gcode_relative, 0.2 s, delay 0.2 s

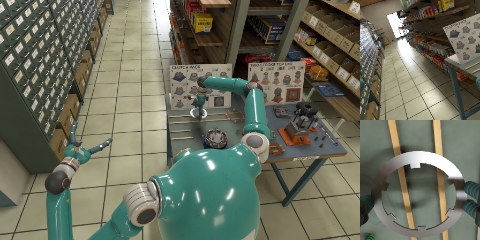R 560 -299 64, 1 2 -100, 92 -38 0, 101, tips 0 -61 146, 12 57 146, -12 57 146. L 360 334 338, 81 -58 -7, -56 -75 -36, 126, tips 0 75 145, 12 -74 147, -12 -74 147. Base. Camera -322 289 1011, 64 -33 -70, -43 -90 4

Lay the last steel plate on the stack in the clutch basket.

T1 G91 G1 X-41.9 Y1.3 Z13.4 A-0.1 B-0.4 C0.4 S86.6
